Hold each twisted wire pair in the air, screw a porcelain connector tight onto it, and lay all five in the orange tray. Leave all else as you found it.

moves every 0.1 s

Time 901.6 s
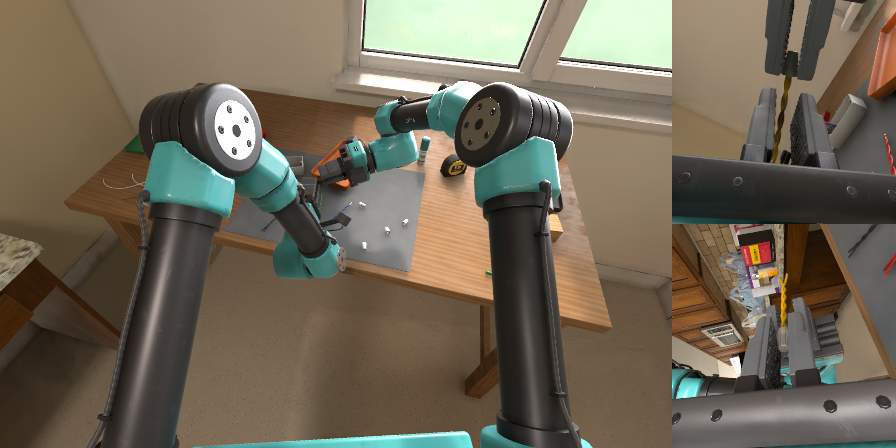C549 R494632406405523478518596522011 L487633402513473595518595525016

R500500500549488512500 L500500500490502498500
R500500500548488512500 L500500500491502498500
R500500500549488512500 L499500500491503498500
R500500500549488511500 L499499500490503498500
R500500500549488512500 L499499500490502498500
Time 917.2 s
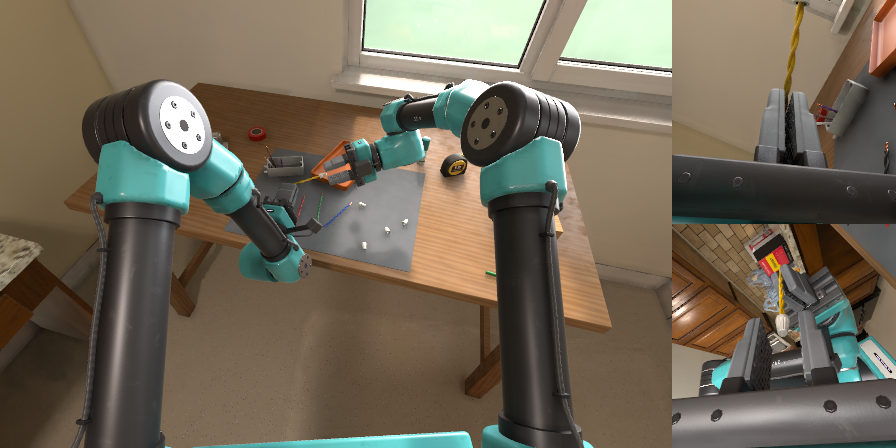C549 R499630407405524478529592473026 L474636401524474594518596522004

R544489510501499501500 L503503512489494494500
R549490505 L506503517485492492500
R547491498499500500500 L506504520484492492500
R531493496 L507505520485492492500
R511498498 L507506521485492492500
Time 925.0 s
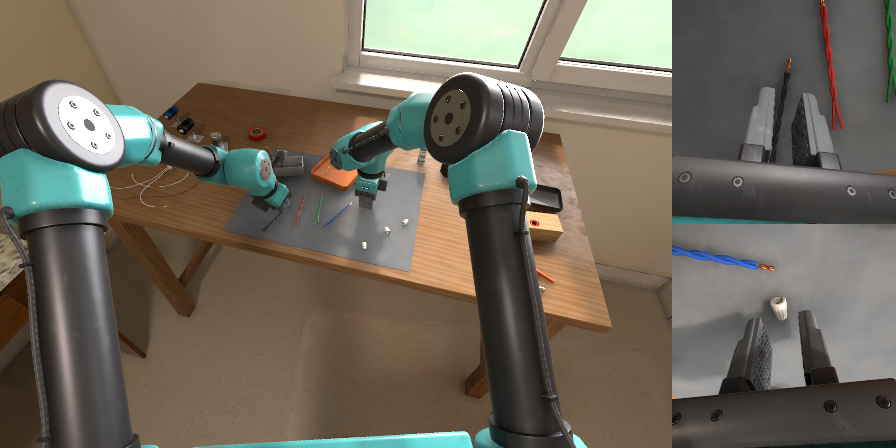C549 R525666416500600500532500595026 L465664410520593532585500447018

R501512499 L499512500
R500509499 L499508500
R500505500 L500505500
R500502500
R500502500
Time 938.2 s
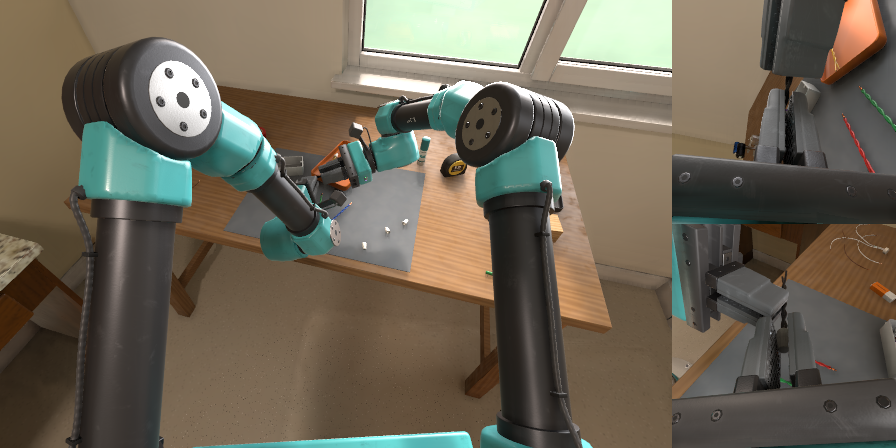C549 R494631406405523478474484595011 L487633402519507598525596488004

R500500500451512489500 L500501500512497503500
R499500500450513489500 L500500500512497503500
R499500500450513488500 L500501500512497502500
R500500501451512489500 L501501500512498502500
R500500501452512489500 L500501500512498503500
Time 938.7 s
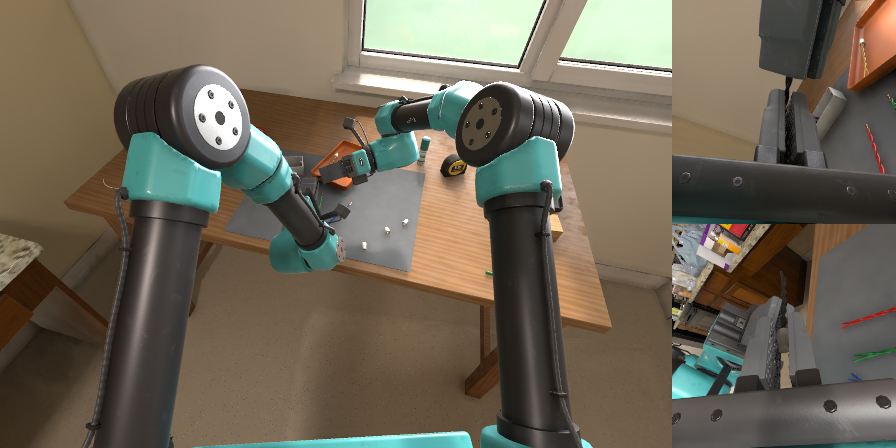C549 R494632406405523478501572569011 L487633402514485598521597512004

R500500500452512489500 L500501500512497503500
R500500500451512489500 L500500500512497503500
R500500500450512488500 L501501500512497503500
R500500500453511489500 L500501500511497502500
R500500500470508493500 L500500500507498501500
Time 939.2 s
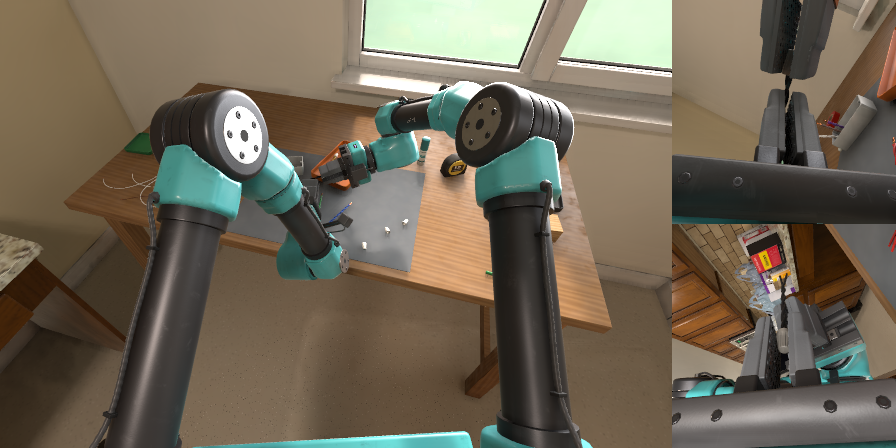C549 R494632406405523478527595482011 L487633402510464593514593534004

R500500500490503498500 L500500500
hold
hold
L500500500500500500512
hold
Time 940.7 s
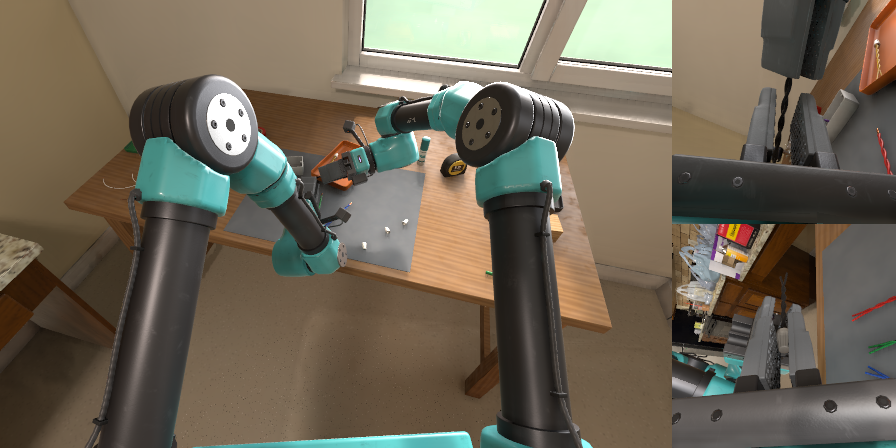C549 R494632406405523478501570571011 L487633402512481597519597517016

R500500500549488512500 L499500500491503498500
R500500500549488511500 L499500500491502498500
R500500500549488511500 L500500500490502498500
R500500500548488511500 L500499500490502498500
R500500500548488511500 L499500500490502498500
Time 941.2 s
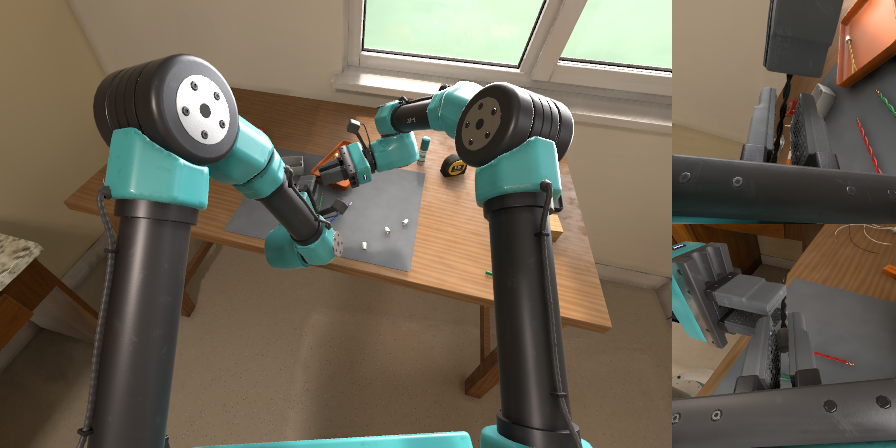C549 R494632406405523478474482595011 L486633402516498599524597498016

R500500500549488512500 L499499500491502498500
R500500500549488512500 L499500500491502498500
R500500500550488511500 L499500500490503498500
R500500500549488511500 L499500500490503498500
R500500500549488512500 L499499500491502498500
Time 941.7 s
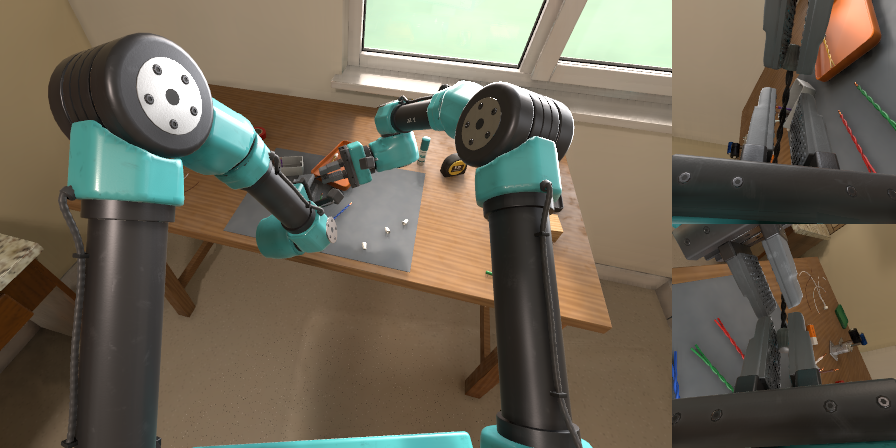C549 R494632406405523478471410532011 L486633402521515597527594480016

R500500500549488512500 L499500500491502498500
R500500500549489511500 L499500500490502498500
R500500500548489511500 L499500501490502498500
R500500500548488511500 L500499501491502498500
R500500500549488511500 L500500500491503498500
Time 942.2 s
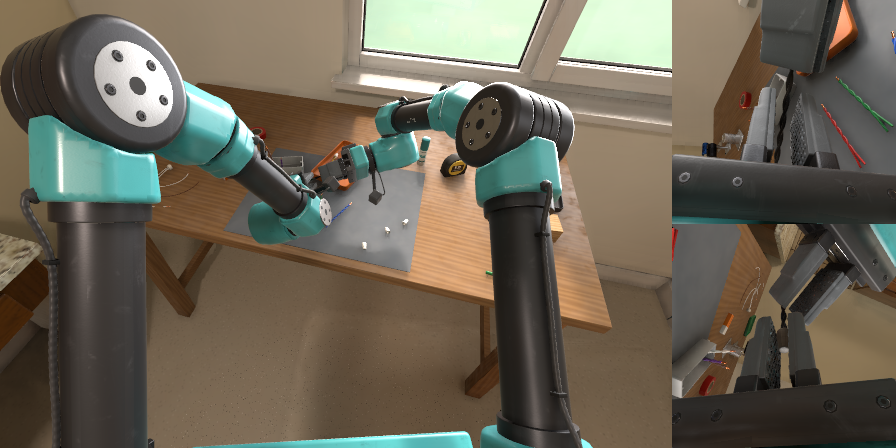C549 R494632406405523478494420441011 L486633403525531592530588462016

R500500500549488511500 L499500499490503498500
R500500500548488511500 L499499500490502498500
R500500500548488511500 L499500501491502498500
R500500500550488512500 L499500500491502498500
R500500500550488512500 L499500500490502498500
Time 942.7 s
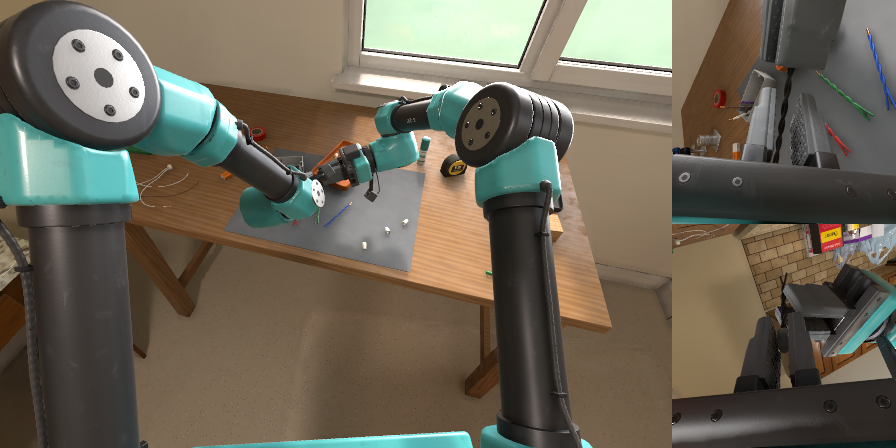C549 R494632406405523478523503403011 L485633403531545584531578446016

R500500500549489511500 L499500500490503498500
R500500500548489511500 L499500500491503498500
R500500500538491509500 L499499500493502499500
R500500500518495504500
R500499500504499501500
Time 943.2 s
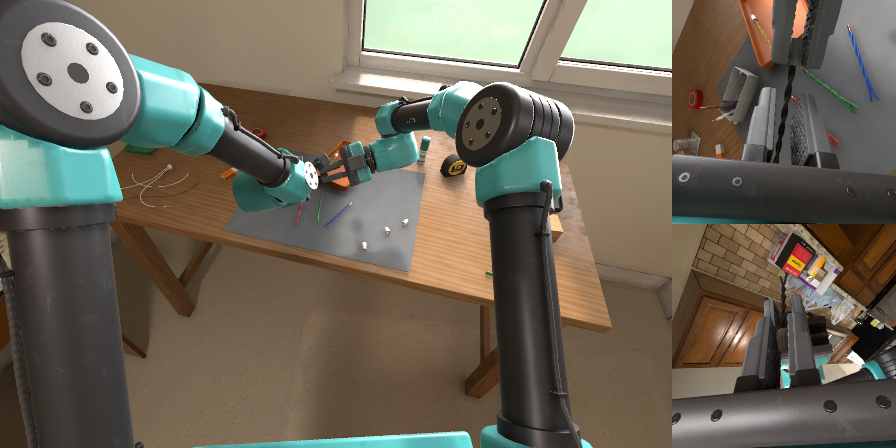C549 R494632406405523478532569435011 L485633403535555575531569435016

hold
L500501500500500500484
hold
hold
hold
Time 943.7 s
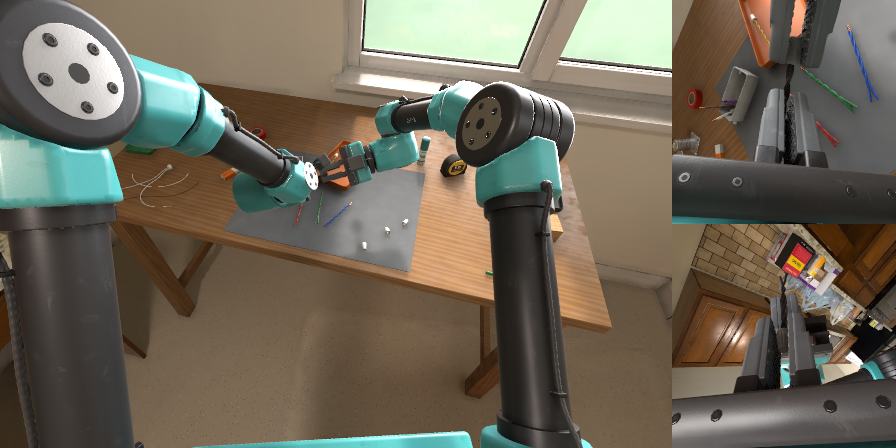C549 R494631406405523479531569435011 L485633403535555575531569435005

hold
hold
R500500500489503497500 L501500500502499500500
R500500500469507493500 L501500500506498501500
R500500500456510490500 L501500500508498502500
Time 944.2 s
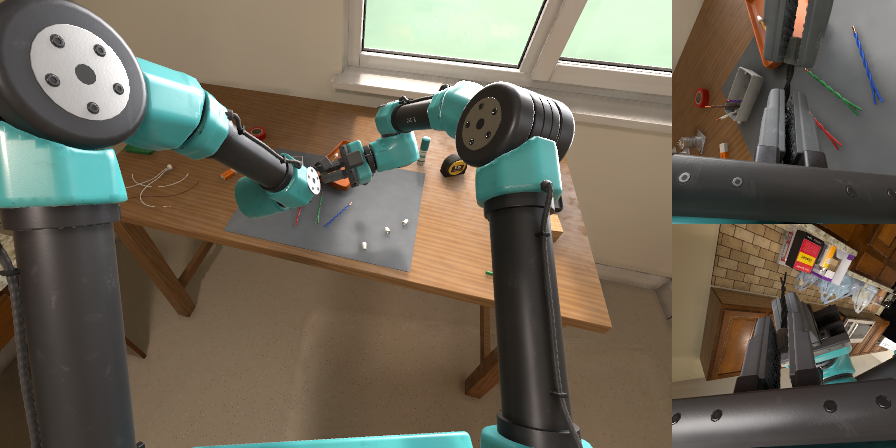C549 R494632406405523478530543415011 L485633403533551579531573439004

R499501500452512489500 L500500500509498502500
R499500500450512489500 L500500500510498502500
R500500500451512489500 L500500500510498502500
R500500500450512488500 L501500500509498502500
R500500500451512489500 L501500500509498502500
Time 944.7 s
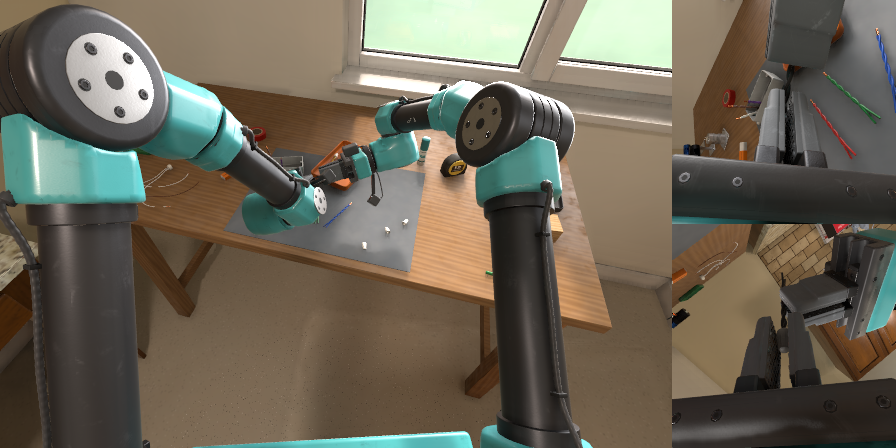C549 R494632406405523478508450414011 L485633402528537588531584455004

R499500500452512489500 L500500500509498503500
R499501500451512489500 L500500500509498503500
R500500500451512489500 L501501500510498502500
R500500500451512489500 L501500500510499502500
R499500500450512489500 L501500500509498502500
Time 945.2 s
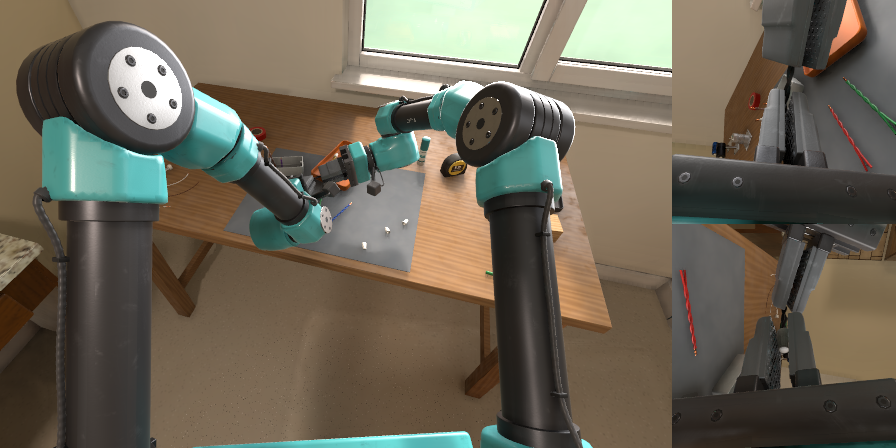C549 R494631406405523479479403491011 L485633402523522595528592472004

R499500500450512489500 L500500500509498502500
R500501500452511489500 L501501500509498502500
R499501500451512488500 L500501500510498502500
R499500500452512489500 L501500500510498502500
R499500500451512489500 L501500500509498503500
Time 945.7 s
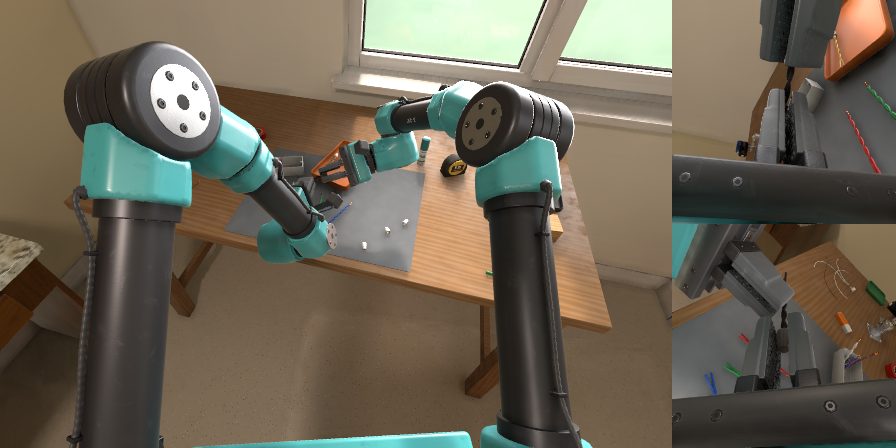C549 R494632406405523478469443576011 L485634402518505598525596491004

R500500500451512489500 L501500500509498503500
R499500500451512489500 L500500500509498502500
R499500500451512489500 L500500500509498502500
R500500500452512489500 L501501501509498502500
R500500500451512489500 L501500501510498502500
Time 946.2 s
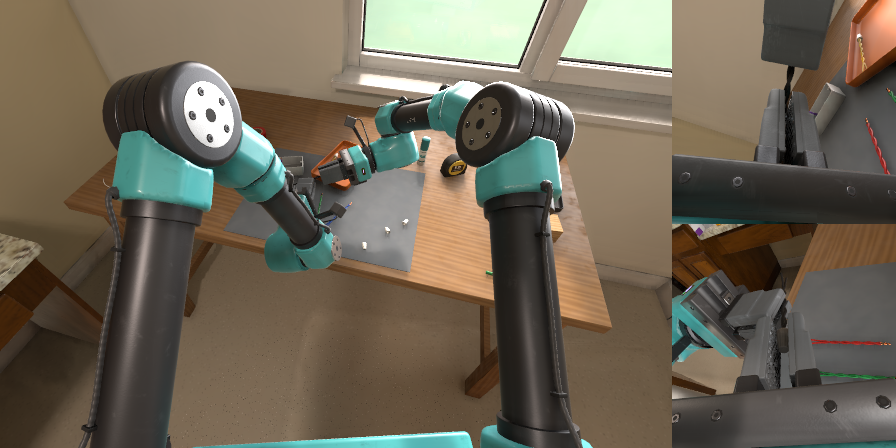C549 R494632406405523479488536593011 L485634402514488598521597509004

R499500500451512489500 L500500500510498502500
R499500500451512489500 L500500500509498502500
R499501500451512489500 L500501500509498502500
R499501500451512489500 L500500500509498503500
R500500500451511489500 L501500501509498502500
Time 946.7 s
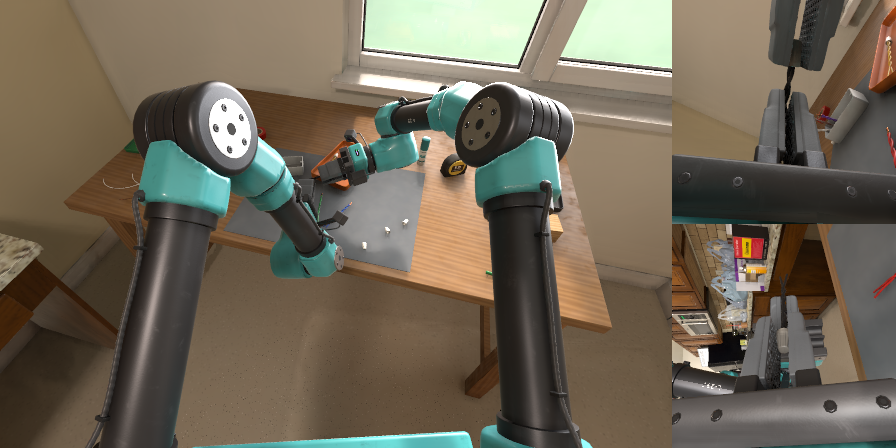C549 R494632406405522479517595524011 L485634402511471595516595527004

R500500500451512488500 L501500501510498502500
R499501500456511489500 L500501500509498502500
R499500500474506494500 L500500500
R500500500491502498500
hold
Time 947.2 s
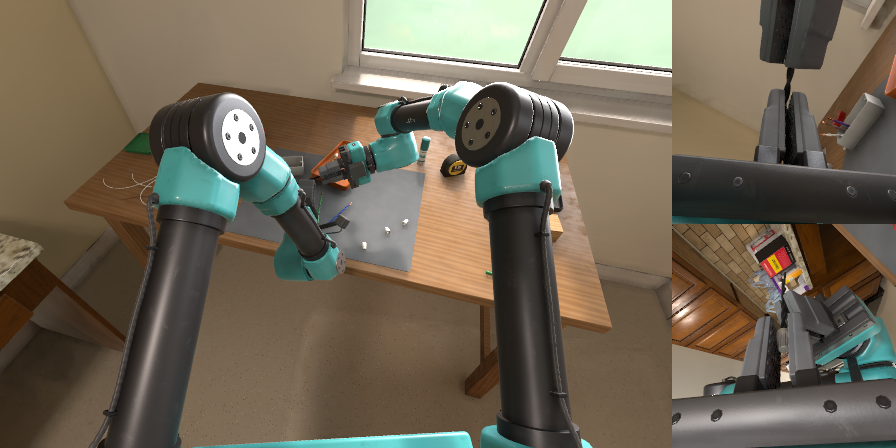C549 R494632406405523479528592472011 L485634402509463592514592536004

hold
L500500500501500500517
hold
hold
hold
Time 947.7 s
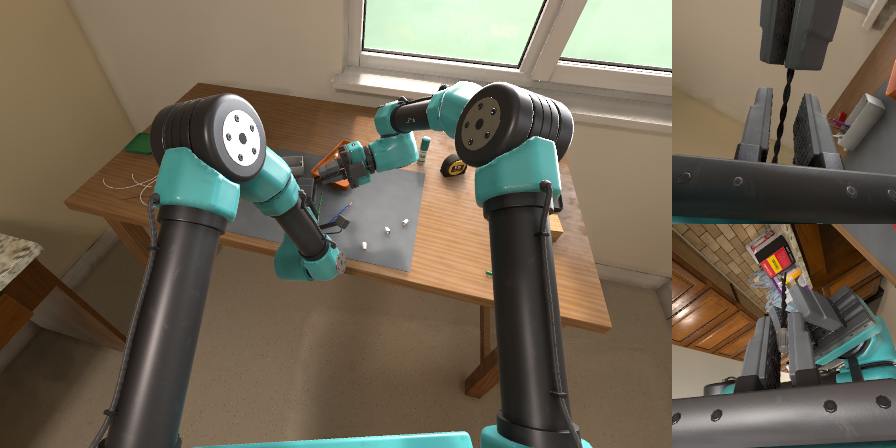C549 R493632406405523479528592472011 L485634402509462592514592537021

R500500500505499501500 L500500500498500500500
R500500500523494505500 L499500500495502500500
R500500500541490510500 L497500500491503499500
R500500500548488511500 L496501499489503498500
R500500500548488511500 L497500499490503498500
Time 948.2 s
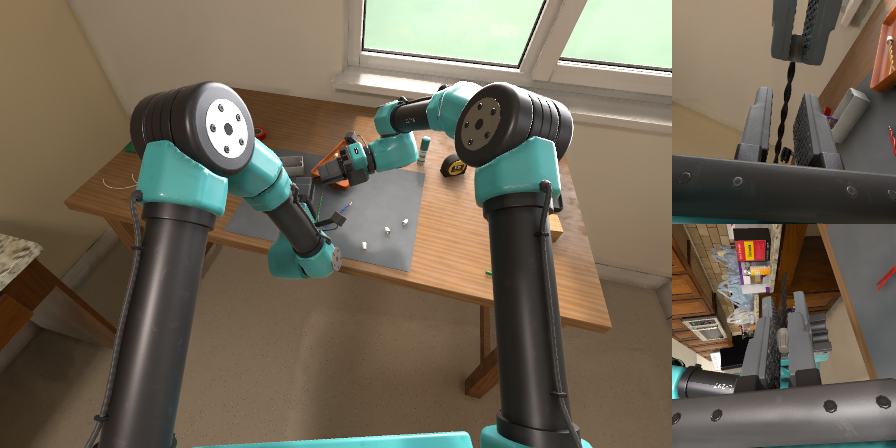C549 R493632406405523478515592535011 L484634402513474596517596523021

R500500500548488511500 L497501500490504498500
R500500500548489512500 L496501500489504498500
R500500500549488512500 L496500499489504497500
R500500500549488511500 L497500499489503497500
R500500500549488511500 L497501500489503498500
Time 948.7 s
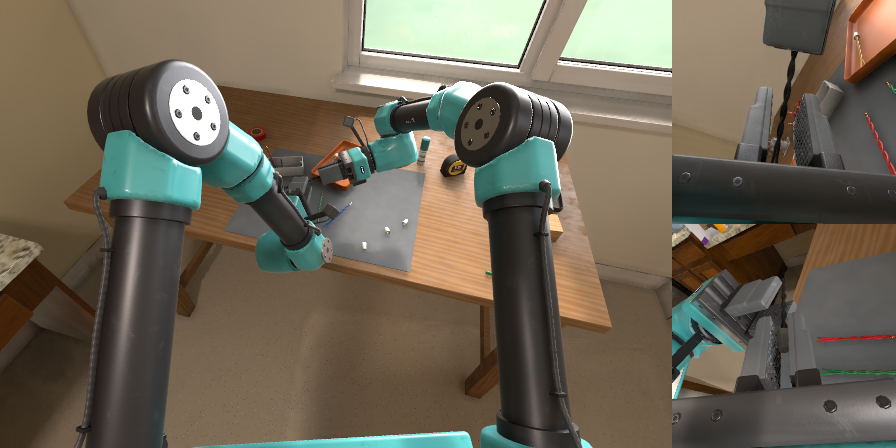C549 R493632406405523478485526595011 L482634402518493598523597502021

R500500500550488512500 L497500500490504498500
R500500500549488512500 L496500500490504498500
R500500500549488511500 L496501499489504498500
R500500500549488511500 L496501499489503498500
R500500500549488511500 L497501500489503497500
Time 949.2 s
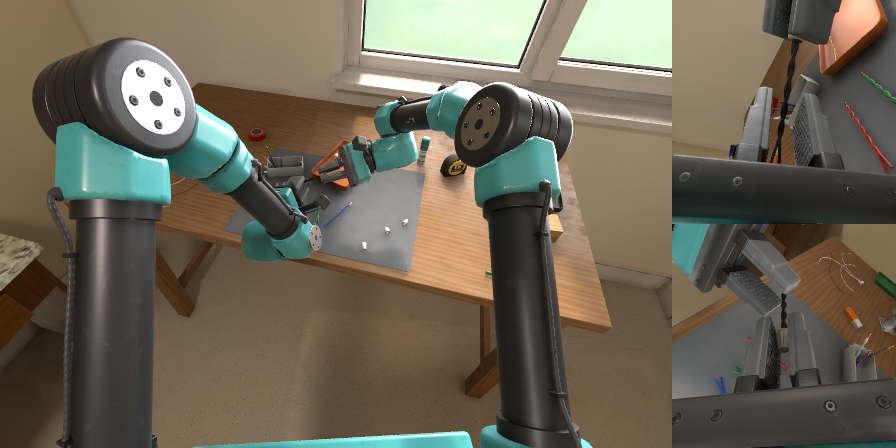C549 R493632406405523478468435569011 L480635402525512596527595481021

R500500500550488512500 L497501500489504497500
R500500500548488511500 L497500499490504498500
R500500500549488511500 L497500499490504498500
R500500500549488512500 L496500500489503497500
R500500500549488512500 L496501500489503497500
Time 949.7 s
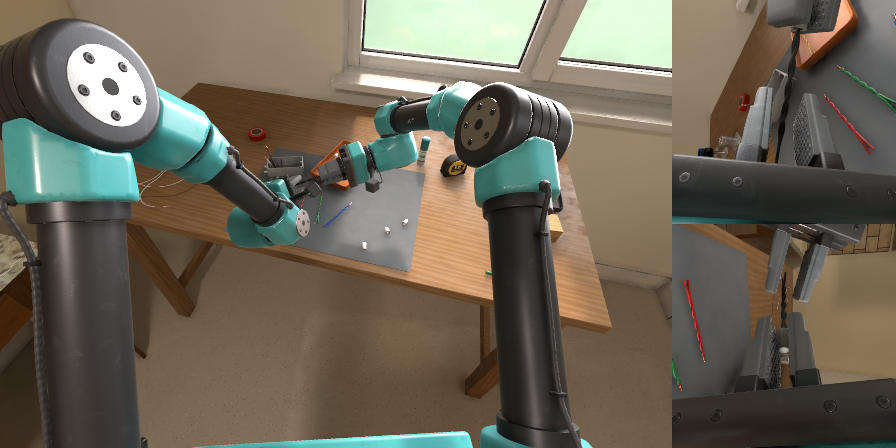C549 R493632406405523478482404481011 L479635402533529590530587461021

R500500500548489511500 L497501499490504497500
R500500500549489511500 L497501499490504497500
R500500500549488511500 L496500500490503498500
R500500500550488511500 L496501500489503498500
R500500500549488511500 L497501499489504497500
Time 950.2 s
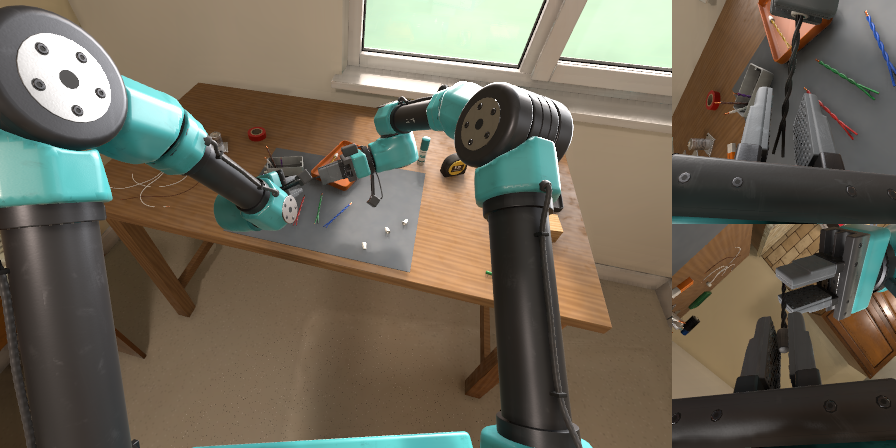C549 R493632406405523479510459409011 L477636401540544580531576443021

R500499500549488511500 L497501499490504497500
R500500500550488512500 L496501499490503497500
R500500500550488512500 L497501500489503497500
R500500500549488511500 L497501500489503497500
R500500500548488511500 L496501499490503497500
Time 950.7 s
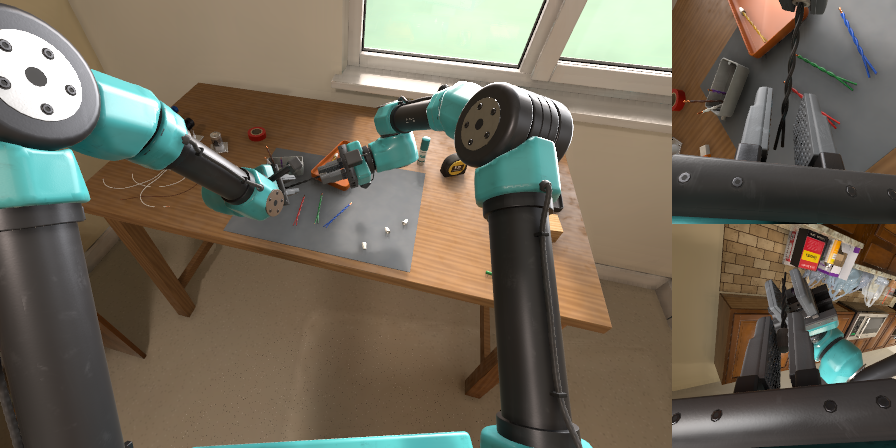C549 R493632406405523478531551420011 L475636401548556568531561427021

R500500500535492508500 L497500499493502498500
R500500500515497503500 L499500500497501499500
hold
L500501500500500500479
hold
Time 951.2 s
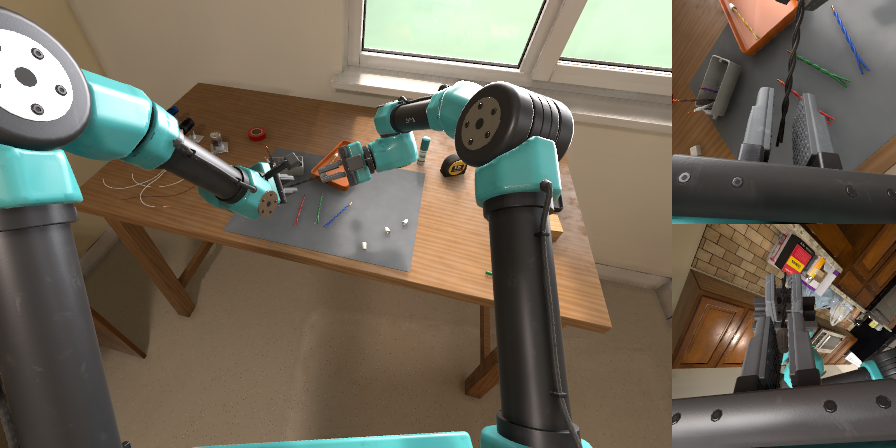C549 R493632406405523479531569435011 L475636401550558564531557424015

hold
hold
hold
hold
hold
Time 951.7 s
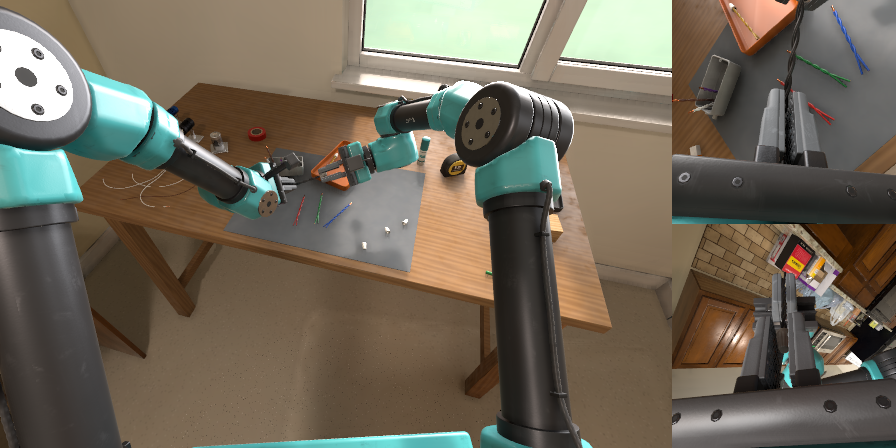C549 R493632406405523479531569435011 L475636401550558564531557424004

R500500500485503497500 L500500500503500500500
R500500500465508492500 L500500500507499501500
R500500500453511489500 L500500500509498502500
R500500500452512489500 L500499500509498502500
R500500500451512489500 L500500500509498502500
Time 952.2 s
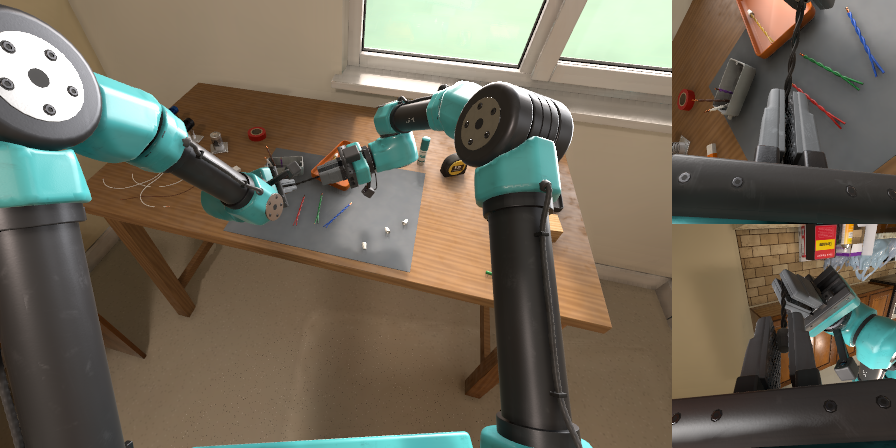C549 R493632406405523479522502403011 L474636401546550573532568434004

R501500500452512489500 L501500500509498503500
R500500500451512489500 L501500500510498503500
R500500500451511489500 L500500500509498502500
R499500500451511489500 L500500500509498502500
R500500500450512489500 L500500500510499502500
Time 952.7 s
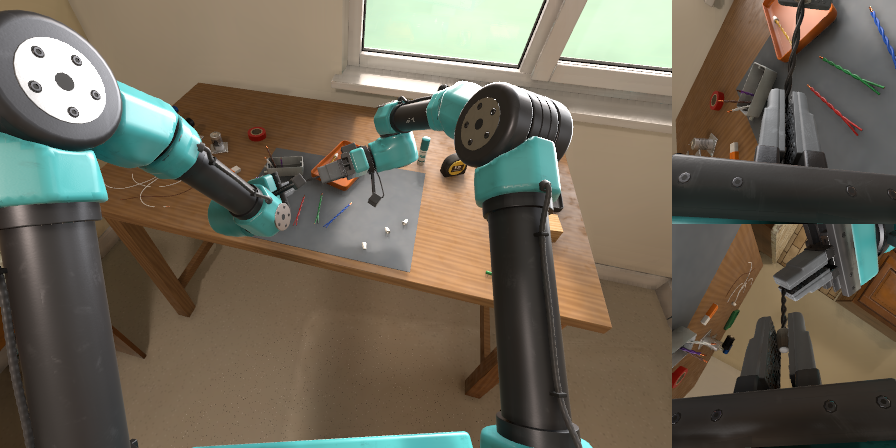C549 R493632406405523478494420440011 L474636401540537583531580449004

R500500500451512489500 L500500500509499502500
R500500500451512489500 L500500500509498502500
R500500500451512489500 L501500500509498502500
R500501500450512488500 L501500500510498503500
R499500500451511489500 L500500500510498503500
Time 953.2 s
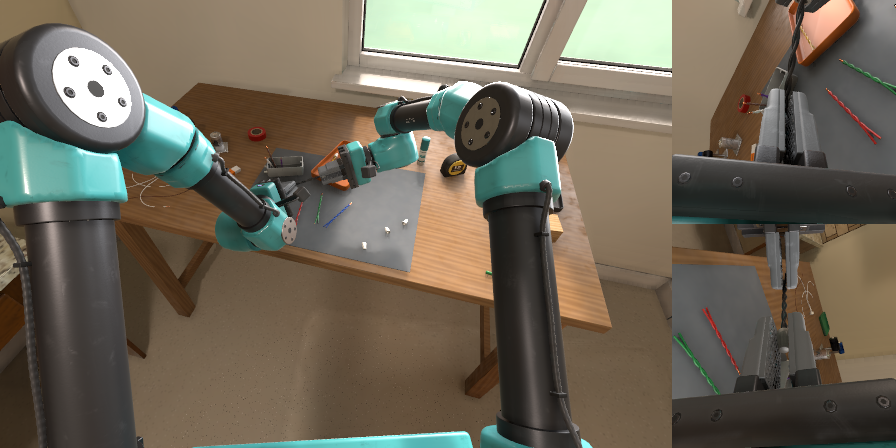C549 R493632405405523478471410533011 L474636401536523591529589466004

R499500500452512489500 L500500501509498502500
R500500500451512489500 L500500501509498502500
R500500500451512489500 L501500500509498502500
R500501500452511489500 L500500500509498502500
R499500500450512488500 L500499500510498502500
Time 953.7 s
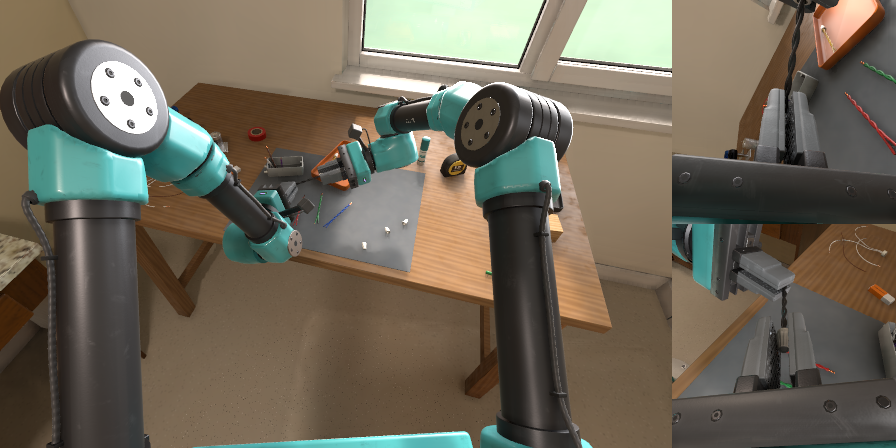C549 R493632406405523478474482595011 L474636401531508595526595483004

R499500500451512488500 L500500500510498502500
R500500500451512489500 L501500500510498502500
R500500500451512489500 L501500501509498502500
R499500500451512489500 L500500501509498502500
R499500500451512489500 L500500500509498502500
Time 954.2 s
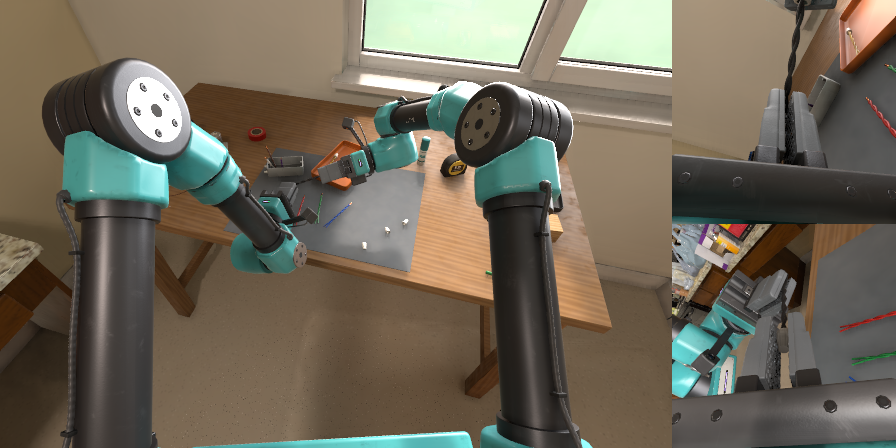C549 R493632406405523479501571571011 L474636401527492596523597502004

R500500500451512489500 L500500500509498502500
R500500500451512489500 L501500500510498503500
R499501500451512489500 L500500500510498502500
R499500499450512488500 L500500500510498502500
R500500499458510490500 L500500500508498502500
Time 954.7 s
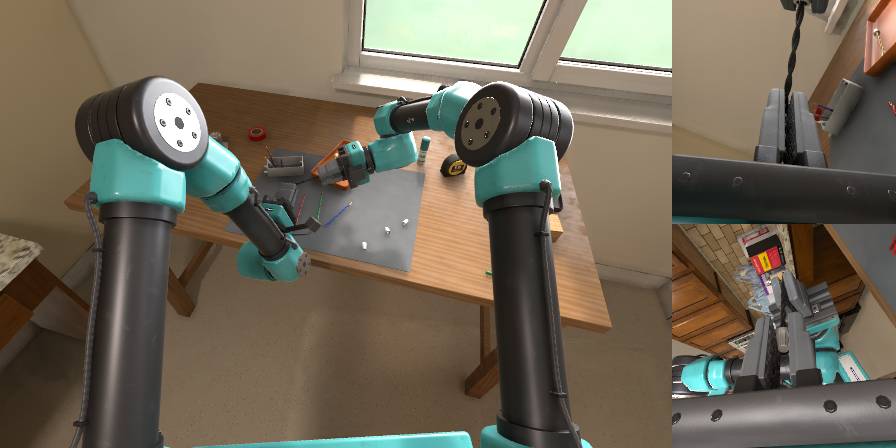C549 R493632405405523479527595484011 L474636401524476594519596520004

R502499500478505495500
R503500501
hold
hold
R502499501500500500515
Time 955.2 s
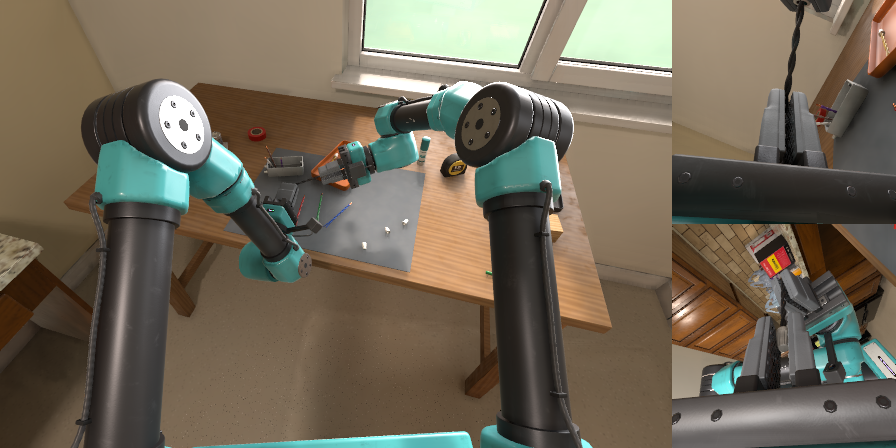C549 R493632405405523478528592472011 L475636401524475594518596521004

hold
L499500500
R500500500
R500500500
R511497502
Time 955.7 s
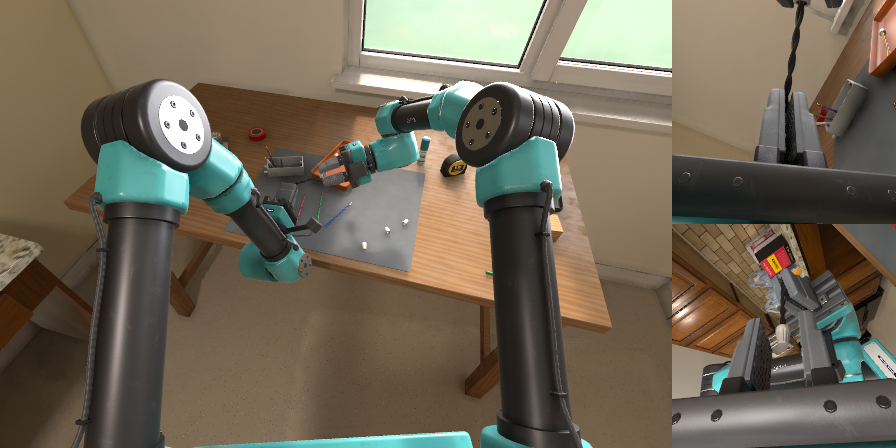C549 R494631406405523478529592472026 L474636401524475594518596521004

R525494506
R538491509501500500500 L502501505495497497500
R544490510 L504503511489494494500
R548490505 L506504516486492493500
R547491498502499501500 L507504519485492492500
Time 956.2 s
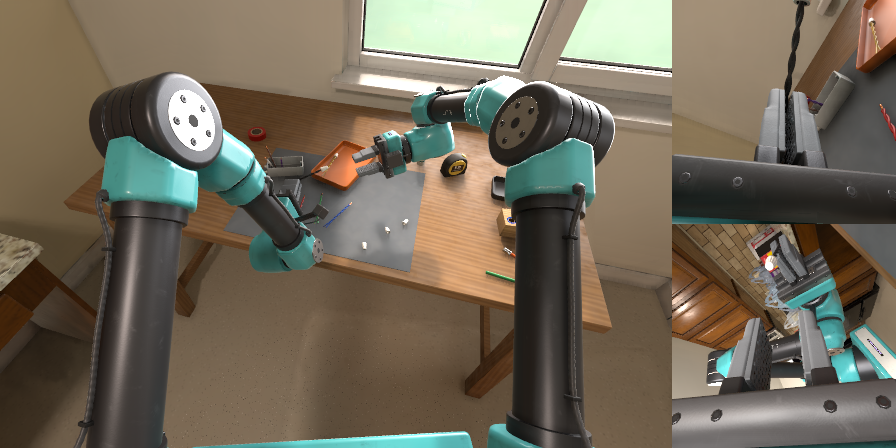C549 R517626409405523479528592473026 L476637407513488598525596508004

R530494496517496504500 L508505519485492492500
R511498498536491508500 L509505519485492492500
R500499500546488511500 L508505519485493492500
R499500500549488512500 L508505519485493492500
R500500500550488512500 L508505519486492493500
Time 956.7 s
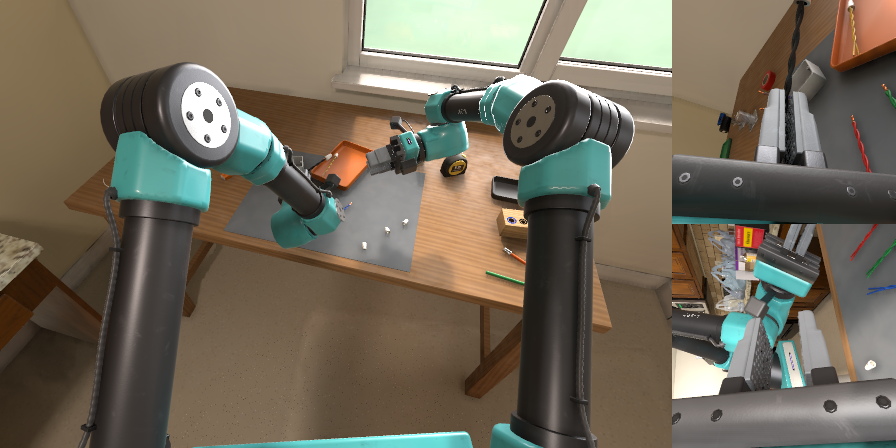C549 R522625408405523478510588547026 L481640417499515599540591487004

R500500500549488511500 L507505518486493493500
R500500500549488511500 L508506518485493492500
R500500500549488512500 L508505518486493491500
R500500500549489512500 L508506517486494492500
R500500500550488511500 L508506518486494492500
